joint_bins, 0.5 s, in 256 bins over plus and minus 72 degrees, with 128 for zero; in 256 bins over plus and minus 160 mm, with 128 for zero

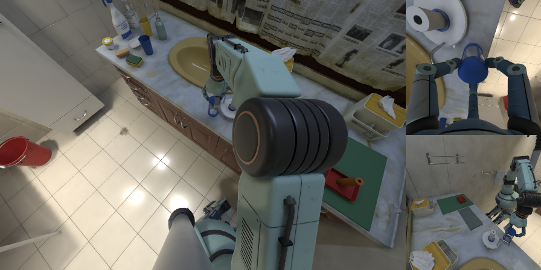R joints -66 46 65 -9 66 -114, 244 578 141, -1 0 -100, -100 -5 1, 49, tips 0 -33 145, 28 16 145, -28 16 145. Torso joints 248. Camera 2 260 671, 19 34 -92, 87 -49 0

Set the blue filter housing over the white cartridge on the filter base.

131 121 115 128 145 105 61 128 128 128 128 128 128 128 128 128 128
